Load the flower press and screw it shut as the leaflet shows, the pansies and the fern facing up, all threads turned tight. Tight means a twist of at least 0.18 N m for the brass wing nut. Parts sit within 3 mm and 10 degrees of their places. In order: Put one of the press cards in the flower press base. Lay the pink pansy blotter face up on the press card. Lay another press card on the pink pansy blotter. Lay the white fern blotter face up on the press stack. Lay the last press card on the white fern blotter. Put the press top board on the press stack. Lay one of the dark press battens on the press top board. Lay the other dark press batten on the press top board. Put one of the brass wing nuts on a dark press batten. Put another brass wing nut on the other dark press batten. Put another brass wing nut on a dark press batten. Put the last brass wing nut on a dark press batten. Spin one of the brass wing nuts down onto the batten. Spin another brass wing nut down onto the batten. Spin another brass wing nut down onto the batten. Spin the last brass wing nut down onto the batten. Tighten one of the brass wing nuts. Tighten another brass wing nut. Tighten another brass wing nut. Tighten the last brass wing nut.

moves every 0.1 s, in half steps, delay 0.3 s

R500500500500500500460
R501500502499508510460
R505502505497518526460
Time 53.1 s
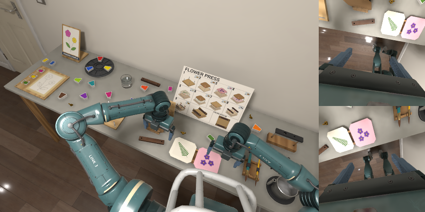C552 R572705339500600499588500452110e626660289 L503692364500600501587500451110e433635336

R508504510494534546460
R509504513491548564460
R510500517490558574460
R511498520488560575460
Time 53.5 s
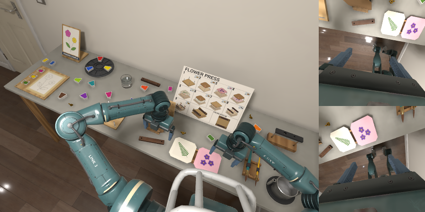C552 R573705340482598498580514441082e631665285 L503693364501600501587500451110e433635336

R513498520486560575462
R517496521484560574500
R519494524482560574500
R522494525480560573500e526562426
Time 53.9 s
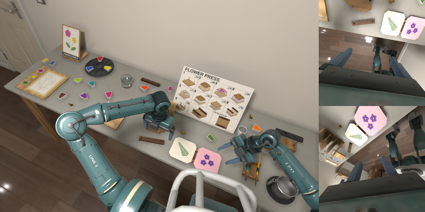C552 R575705344435575510532539413046e642681273 L503692364501600501587500451110e433635336

R524496525476560572500
R528496526474560574500
R532496527474558574500
R536498528474558572500
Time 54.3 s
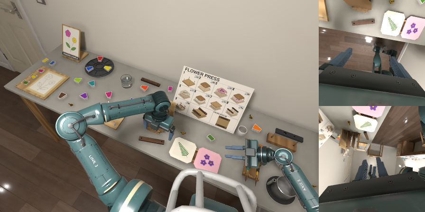C552 R580704349415537536472526408026e648695258 L503693364501600501587500451110e433635336

R538498527473558571500
R538500527471558571500
R543504526468558572500
R545506525468558572500
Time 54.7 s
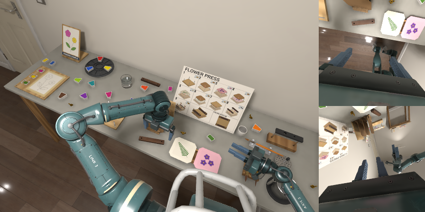C552 R587704354427504568433483428026e648706245 L503692364500600501587500451110e433635336

R547510525467560570500
R548514523463562567500
R550516524459562561500
R552520522453562558500e500482548
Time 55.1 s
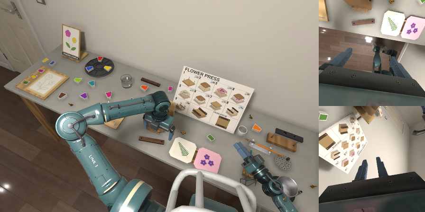C552 R596705360463494593433433469026e646711240 L503692364500600501587500451110e433635336

R551524518445562549500e494476567
R548528513437560543500
R545528508428556537500
R538528504421550533500
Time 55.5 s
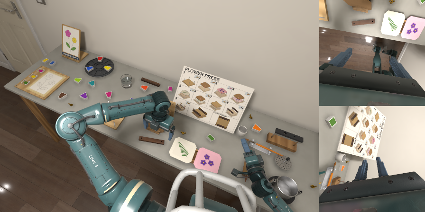C552 R607709364505519598465408520026e646707249 L503692364500600501587500451110e433635336

R532526498417544532500
R523524492416538535500
R516518488419534538500
R509514488427534540500
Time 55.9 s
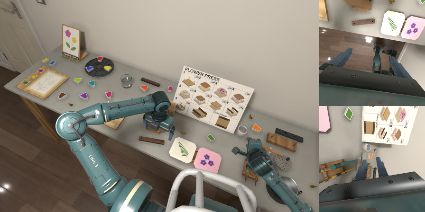C552 R615715365526570566504431572026e642697270 L503693364500600501587500451110e433635336

R506512491438532539500
R508512494451530535500e455462552
R509508496467524524500e469466529
Re486480515
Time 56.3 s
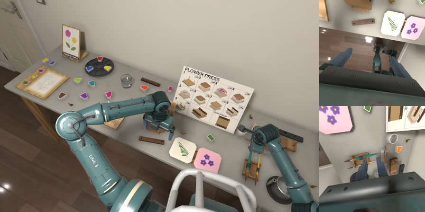C552 R617718363510598515537482591026e631688287 L503693364500600501587500451110e433635336

hold
hold
R502500501500502500500
hold
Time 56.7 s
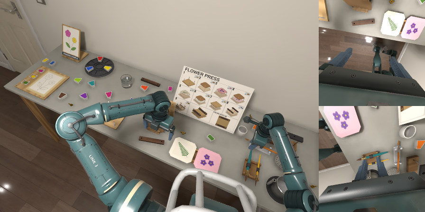C552 R618718363500600500548500588026e627683291 L503692364500600501587500451110e433635336

R500500500
hold
B500502500
B500504500
B499507500
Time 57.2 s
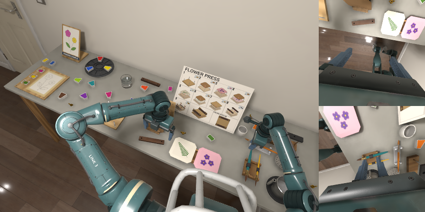C552 R618718363500600500548500588026e627683291 L503693364500600501587500451110e433635336

B499510501
B498513501
B498515501
B498517501
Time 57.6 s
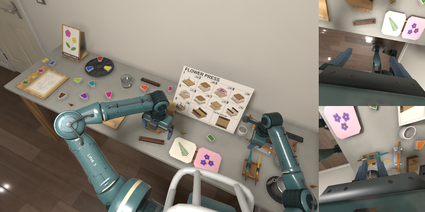C552 R616719364500600500548500588026e624683292 L501692365500600501587500451110e431635337

B498519501
B498522501
B498524501
B497527501
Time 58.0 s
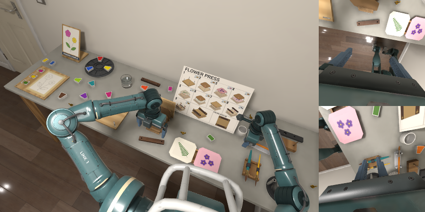C552 R609719367500600500548500588026e617683295 L494692368500600501587500452110e424635339

B497528501
B497530501
B497531502
B496534502
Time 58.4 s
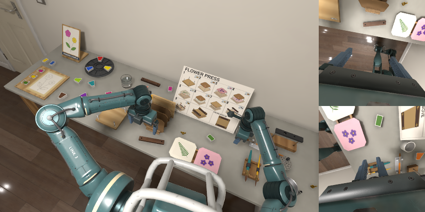C552 R598719371500600500548500588026e607683300 L483692372500600501588500452110e413635343

B496535502
B496537502
B496538502
B496539502
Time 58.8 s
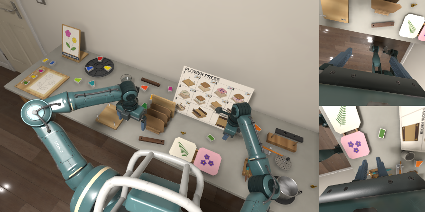C552 R585718377500600500547500588026e594683306 L470692377500600501588500452110e400635348

B495539502
B495539502
B496541502
B496541502
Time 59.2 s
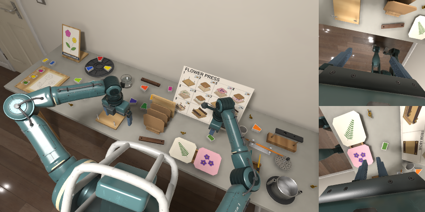C552 R569719384500600500547500588026e578683313 L454693383500600501588500453110e384635354

B496542502
B495541502
B495542502
B495541502
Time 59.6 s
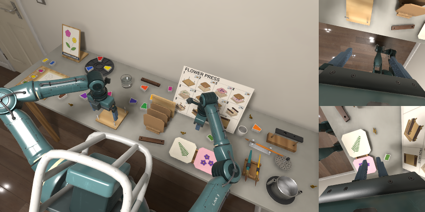C552 R552719391500600500546500589026e562683320 L437693390500600501588500453110e368635359

B496540502
B496540502
B496540502
B496538501
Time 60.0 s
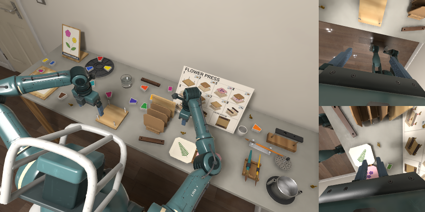C552 R535718398500600500546500589026e545683326 L420693396500600501589500454110e351635365

B496536501
B496535502
B496535502
B496533502
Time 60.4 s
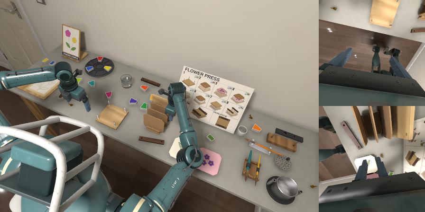C552 R519718404500600500545500589026e530683333 L404693402500600501589500454110e335635371

B497531501
B497529501
B497528501
B497526502
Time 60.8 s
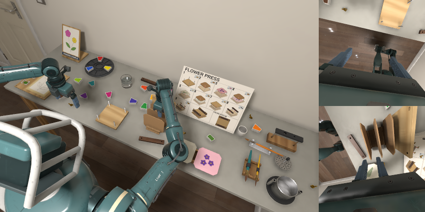C552 R505718410500600500545500589026e516683338 L390693406500600501589500455110e321635375

B498524502
B498521501
B498518500
B498516501
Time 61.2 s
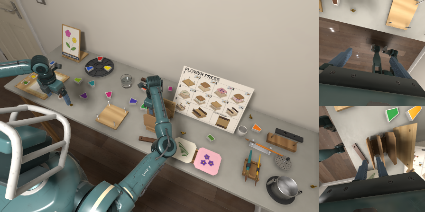C552 R494718414500600500544500590026e506683343 L379693410500600501589500455110e311635379

B498514501
B499512501
B499509500
B499506500
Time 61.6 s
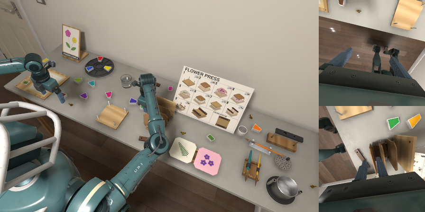C552 R487718417500600500544500590026e499683345 L372692412500600501589500455110e304635381

B499503500
hold
hold
R538500483
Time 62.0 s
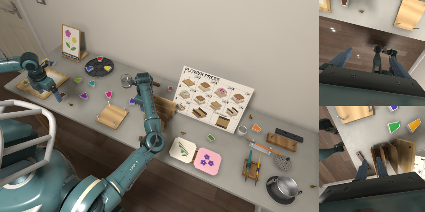C552 R485718417500600500544500590026e496683346 L370693413500600501589500455110e301635382

R573500466
R588500459
R574500464500498500500
R543500478
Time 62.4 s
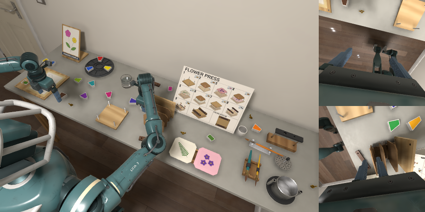C552 R492718414500600500544500590026e501684343 L370693413500600501589500455110e301635382

hold
R502500501
hold
R500500500
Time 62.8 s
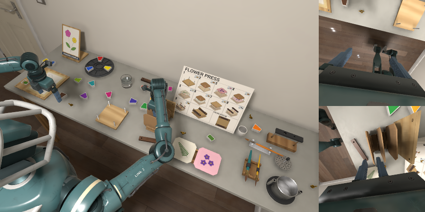C552 R502719409500600500543500590026e506684337 L370692413500600501589500455110e301635382

hold
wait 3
R493516504
R486532507500498500500
R481542507
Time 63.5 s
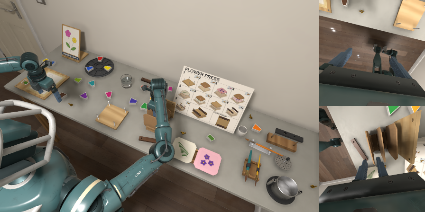C552 R502719409500600500543500590026e506684337 L370693413500600501589500455110e301635382

R483540508499498502500
R488534505
R496526501
R500522500
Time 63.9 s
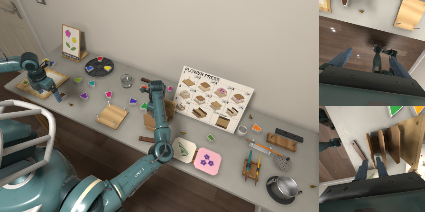C552 R499725410500600500543500590026e504688338 L370693413500600501589500455110e301635382

R500520500
R500514500
hold
hold
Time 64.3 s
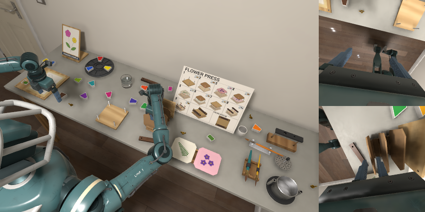C552 R498731411499600500542501591026e504691338 L370692413500600501589500455110e301635382

R500498500500500500474
hold
hold
hold
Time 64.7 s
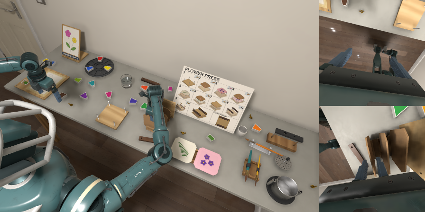C552 R498732411499600500542501591026e504691338 L370692413500600501589500455110e301635382

hold
hold
hold
hold
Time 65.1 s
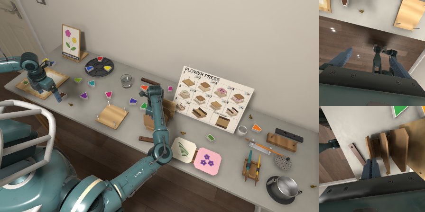C552 R498732411499600500542501591003e504691338 L370693413500600501589500455110e301635382

R500486500
R498472499501500498500
R497458495507500496500
R495454488517500492500e528486472
R491462479531500486500
R485474471543500480500
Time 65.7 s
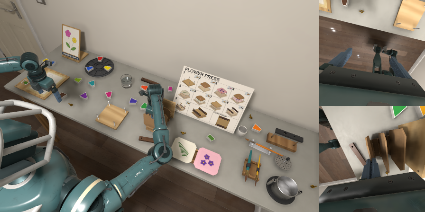C552 R498728411500600500542500591003e505689337 L370693413500600501589500455110e301635382

R473488468554502475500
R461496469559502472500
R441502472562500471500
R425504480562498471500
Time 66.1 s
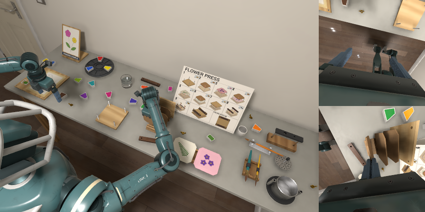C552 R496720406513596525541472587003e515692323 L370692413500600501589500455110e301635382

R406508487559498472500
R391510498557500474500
R384512506552500477500
R386514515545500479500
